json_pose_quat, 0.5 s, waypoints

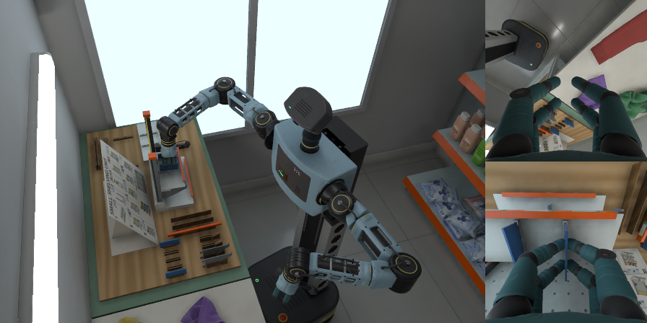R 417 -456 188, 7 -1 -100, 29 96 1, 0, tips 18 -6 130, 19 7 130, -19 6 130, -19 -7 130. L 357 311 251, 7 -11 -99, 87 49 0, 15, tips 19 15 131, 19 -16 131, -19 -15 131, -19 16 131. Base. Camera 853 808 1611, -37 -58 -73, -85 52 2
{"right": {"position": [0.417, -0.456, 0.188], "rotation": [0.037, 0.146, 0.989, 0.001], "gripper": 0.000, "thumb": [0.018, -0.006, 0.130], "index": [0.019, 0.007, 0.130], "middle": [-0.019, 0.006, 0.130], "ring": [-0.019, -0.007, 0.130]}, "left": {"position": [0.357, 0.311, 0.251], "rotation": [0.056, 0.502, 0.862, -0.031], "gripper": 0.015, "thumb": [0.019, 0.015, 0.131], "index": [0.019, -0.016, 0.131], "middle": [-0.019, -0.015, 0.131], "ring": [-0.019, 0.016, 0.131]}, "base": [0.000, 0.000, 0.000]}

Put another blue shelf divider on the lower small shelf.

{"right": {"position": [0.417, -0.457, 0.183], "rotation": [0.038, 0.142, 0.989, 0.000], "thumb": [0.018, 0.008, 0.123], "index": [0.019, -0.015, 0.117], "middle": [-0.019, -0.018, 0.117], "ring": [-0.019, 0.014, 0.117]}, "left": {"position": [0.357, 0.312, 0.250], "thumb": [0.019, 0.015, 0.130], "index": [0.019, -0.015, 0.131], "middle": [-0.019, -0.016, 0.131]}}
